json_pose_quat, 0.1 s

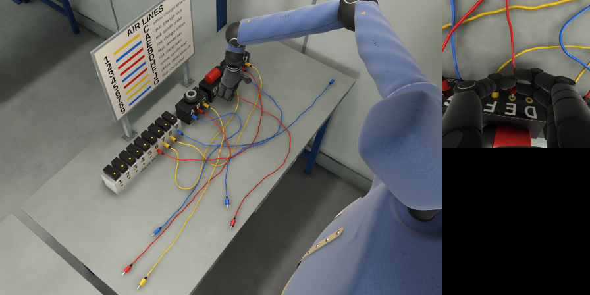R 856 -514 893, 10 -4 -99, -13 99 -5, 0, tips 0 -12 158, 15 6 159, -15 11 161. Base. Camera 125 410 2230, 36 -42 -83, -76 -65 0
{"arm": {"position": [0.856, -0.514, 0.893], "rotation": [0.050, -0.064, 0.996, -0.024], "gripper": 0.000, "thumb": [0.000, -0.012, 0.158], "index": [0.015, 0.006, 0.159], "middle": [-0.015, 0.011, 0.161]}, "base": [0.000, 0.000, 0.000]}

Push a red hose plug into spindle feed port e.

{"arm": {"position": [0.861, -0.514, 0.890], "rotation": [0.051, -0.061, 0.996, -0.026], "thumb": [0.000, -0.008, 0.156], "index": [0.015, 0.005, 0.159], "middle": [-0.015, 0.006, 0.159]}}
